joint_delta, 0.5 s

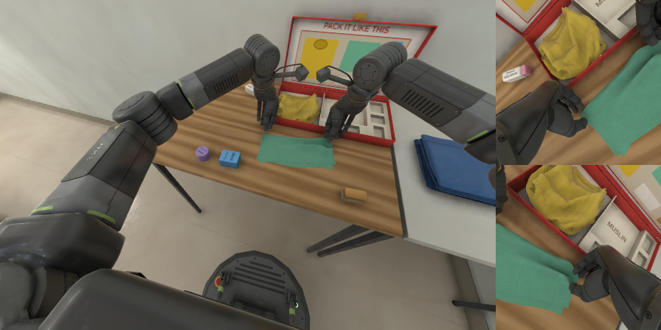R joints 96 30 -82 79 79 -88 51, 572 -134 51, -45 3 -89, 89 -2 -45, 17, tips 15 31 125, 21 63 126, 4 63 126, -13 63 121, -28 65 109. L joints 90 19 -72 71 73 -91 39, 582 69 50, -45 3 -89, -87 19 44, 17, tips 15 -31 125, 21 -63 126, 4 -62 125, -13 -63 121, -28 -65 109. Torso joints 186. Base. Camera 149 19 455, 53 16 -83, 24 -97 -4

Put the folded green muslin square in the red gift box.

R508535499611456499602502t500499500i500501499m500501500r500501500l500502500 L489539522565509539398502t499500500i500500500m500498500r500499500l500499500
